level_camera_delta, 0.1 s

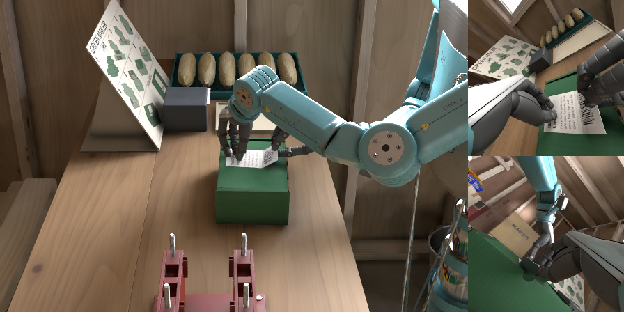R 97 668 1244, -84 53 4, -53 -85 3, 3, tips 16 36 125, 21 54 124, 5 54 124. L 6 678 1245, -1 100 3, 48 3 -88, 7, tips 18 -35 125, 21 -57 126, 4 -57 126. Base. Camera 772, 0 48 88, 100 0 0

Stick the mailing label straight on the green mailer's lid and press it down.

R520494499500500500509t499496498i500509500m500509500 L499515497500500500496t491495498i500500500m500500500 B500500500
